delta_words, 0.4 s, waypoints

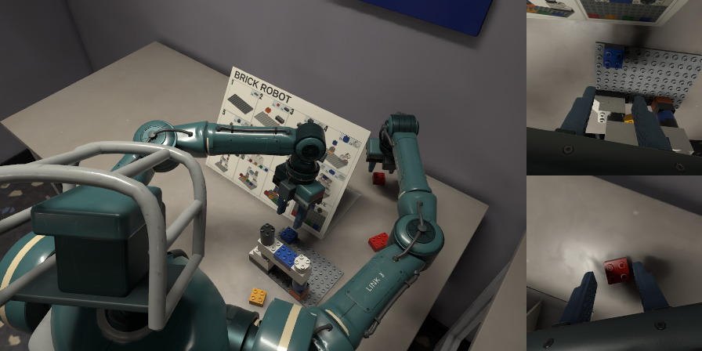R 314 801 744, 4 96 29, 99 0 -12, 44. L 49 741 539, -17 97 -16, 65 -1 -76, 45. Base. Camera 856, -1 74 67, 100 2 0

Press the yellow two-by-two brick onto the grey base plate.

R right 0 L left 13 up 70 near 47 tipaway 6 cw 17 tipright 10 B500500500
